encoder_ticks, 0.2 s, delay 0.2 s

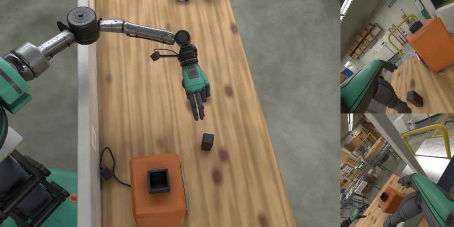R joints 84 48 -32 119 -95 78 -67, 418 -51 506, 6 94 -33, 95 -16 -27, 96, tips 15 -12 123, 21 106 124, 4 106 125, -13 107 122, -28 104 102. L joints 72 90 -68 66 -33 63 102, 481 560 211, 37 -20 -91, -71 58 -41, 96, tips 15 12 123, 23 -106 124, 6 -106 125, -10 -40 66, -21 -39 60. Torso joints 321. Camera 740 55 1175, -28 39 -88, 79 61 3
3009,2592,1687,3399,972,2937,1283,96,15,-12,123,21,106,124,4,106,125,-13,107,122,-28,104,102,2864,3070,1276,2804,1670,2766,3211,96,15,12,123,23,-106,124,6,-106,125,-10,-40,66,-21,-39,60,321

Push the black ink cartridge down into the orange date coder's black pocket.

2997,2595,1689,3404,969,2933,1281,96,15,-12,123,21,106,124,4,106,125,-13,107,122,-28,104,102,3019,2993,982,2696,1767,2680,3491,96,15,12,123,23,-106,124,5,-106,125,-10,-40,66,-21,-39,60,324
